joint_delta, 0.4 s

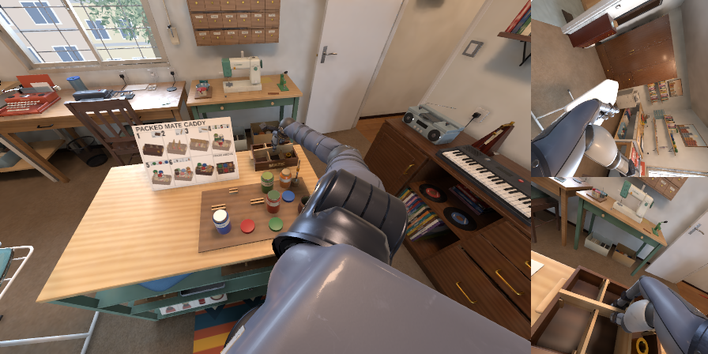R joints 9 63 -3 59 51 -47 36, 474 -725 79, 11 11 -99, 59 -81 -2, 1, tips 16 37 126, 24 52 126, 6 55 124, -10 43 56, -22 42 51. L joints 47 39 -7 132 8 -97 148, 554 339 573, 96 -23 17, -28 -86 42, 96, tips 15 12 123, 21 -106 124, 4 -106 125, -13 -107 122, -28 -104 102. Torso joints 780. Base. Head -57 47. Camera 92 -64 675, 37 -57 -74, -83 -55 0

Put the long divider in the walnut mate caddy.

R511483492479494515490499t503518494i499497499m500493498r500500500l500500500 L500500500499500500500500 B500500500
